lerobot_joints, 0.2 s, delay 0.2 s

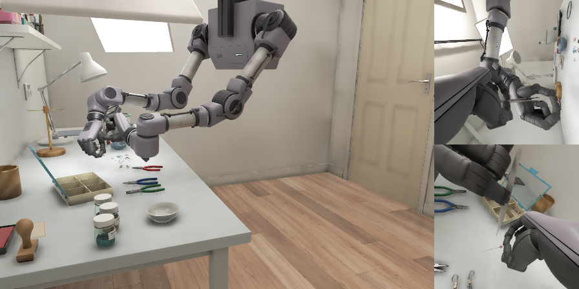R joints 32 -9 68 15 -77 -22, 611 -118 794, -19 14 -97, 87 48 -10, 0, tips 16 42 108, 21 49 109, 5 44 65, -12 42 57, -28 39 53. L joints 33 -8 54 98 -77 -146, 607 -78 897, 61 -77 -20, 52 57 -63, 0, tips 15 -38 109, 21 -53 110, 5 -43 72, -11 -40 64, -27 -37 58. Torso joints 515. Base. Camera 1021 1034 1108, -63 -75 -23, -76 64 0
{"right_j1.pos": 32.5, "right_j2.pos": -8.5, "right_j3.pos": 68.2, "right_j4.pos": 15.5, "right_j5.pos": -76.9, "right_j6.pos": -21.7, "right_grip.pos": 0, "right_thumb_x.pos": 15.7, "right_thumb_y.pos": 42.4, "right_thumb_z.pos": 107.5, "right_index_x.pos": 21.1, "right_index_y.pos": 49.4, "right_index_z.pos": 108.5, "right_middle_x.pos": 5.0, "right_middle_y.pos": 44.5, "right_middle_z.pos": 64.8, "right_ring_x.pos": -11.7, "right_ring_y.pos": 42.2, "right_ring_z.pos": 57.1, "right_little_x.pos": -27.6, "right_little_y.pos": 39.4, "right_little_z.pos": 52.5, "left_j1.pos": 33.1, "left_j2.pos": -7.6, "left_j3.pos": 53.6, "left_j4.pos": 97.8, "left_j5.pos": -76.5, "left_j6.pos": -146.4, "left_grip.pos": 0, "left_thumb_x.pos": 15.4, "left_thumb_y.pos": -38.3, "left_thumb_z.pos": 108.7, "left_index_x.pos": 21.4, "left_index_y.pos": -53.2, "left_index_z.pos": 109.9, "left_middle_x.pos": 5.0, "left_middle_y.pos": -43.4, "left_middle_z.pos": 71.6, "left_ring_x.pos": -11.4, "left_ring_y.pos": -40.5, "left_ring_z.pos": 63.9, "left_little_x.pos": -27.0, "left_little_y.pos": -37.4, "left_little_z.pos": 57.9, "t1.pos": 514.5, "forward.pos": 0.0, "left.pos": 0.0, "turn_left.pos": 0.0}

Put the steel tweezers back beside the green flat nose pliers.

{"right_j1.pos": 32.4, "right_j2.pos": -8.6, "right_j3.pos": 68.3, "right_j4.pos": 15.3, "right_j5.pos": -76.8, "right_j6.pos": -21.5, "right_grip.pos": 0, "right_thumb_x.pos": 16.4, "right_thumb_y.pos": 44.7, "right_thumb_z.pos": 106.5, "right_index_x.pos": 21.2, "right_index_y.pos": 47.8, "right_index_z.pos": 107.4, "right_middle_x.pos": 5.0, "right_middle_y.pos": 44.0, "right_middle_z.pos": 65.1, "right_ring_x.pos": -11.5, "right_ring_y.pos": 41.7, "right_ring_z.pos": 57.5, "right_little_x.pos": -27.3, "right_little_y.pos": 39.5, "right_little_z.pos": 52.4, "left_j1.pos": 29.9, "left_j2.pos": -8.6, "left_j3.pos": 64.6, "left_j4.pos": 86.8, "left_j5.pos": -76.5, "left_j6.pos": -123.5, "left_grip.pos": 0, "left_thumb_x.pos": 16.3, "left_thumb_y.pos": -39.9, "left_thumb_z.pos": 107.9, "left_index_x.pos": 21.4, "left_index_y.pos": -51.2, "left_index_z.pos": 108.5, "left_middle_x.pos": 5.0, "left_middle_y.pos": -43.4, "left_middle_z.pos": 71.7, "left_ring_x.pos": -11.4, "left_ring_y.pos": -40.5, "left_ring_z.pos": 64.0, "left_little_x.pos": -27.3, "left_little_y.pos": -37.8, "left_little_z.pos": 57.5, "t1.pos": 514.5, "forward.pos": 0.1, "left.pos": 0.1, "turn_left.pos": 0.0}
